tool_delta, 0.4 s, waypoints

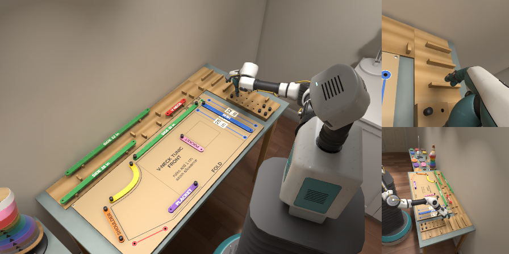R 228 1169 1326, -1 100 3, -34 -4 94, 96, tips 15 -12 123, 24 105 124, 6 105 125, -10 40 66, -21 39 59. Base. Camera 1248, 0 75 66, 100 0 0

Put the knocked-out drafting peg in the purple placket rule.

R500500503500500493479t500517501i500485501m500488500r500500499l500500500 B500500500
